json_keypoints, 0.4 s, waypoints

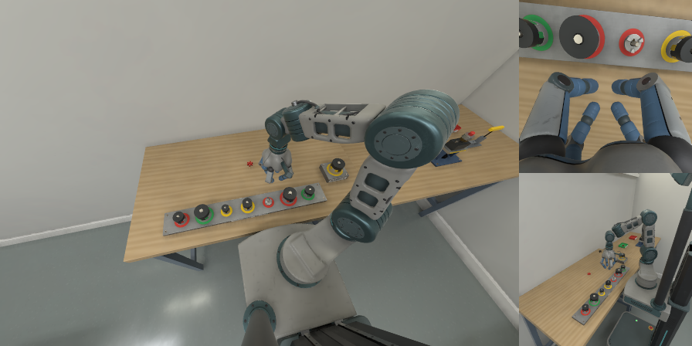R 377 4 93, -1 0 -100, 64 77 -1, 35, tips 0 -28 157, 26 0 156, 0 26 156, -26 0 156. Base. Head -12 56. Camera 9 148 685, 54 -12 -83, -21 -98 0
{"arm": {"points": [377.5, 4.1, 213.1, 359.0, -17.3, 93.2, 394.4, 25.2, 92.9], "thumb": [0.0, -28.2, 156.9], "index": [26.3, 0.0, 156.2], "middle": [0.0, 26.1, 156.3], "ring": [-26.3, 0.0, 156.3]}, "base": [0.0, 0.0, 0.000], "head": [-0.215, 0.979]}

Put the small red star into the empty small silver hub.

{"arm": {"points": [506.7, 78.7, 199.0, 490.4, 52.3, 79.1, 522.3, 104.7, 79.0], "thumb": [0.0, -30.1, 157.9], "index": [29.9, 0.0, 157.8], "middle": [0.0, 29.8, 157.9], "ring": [-29.9, 0.0, 157.9]}, "head": [-0.212, 0.976]}
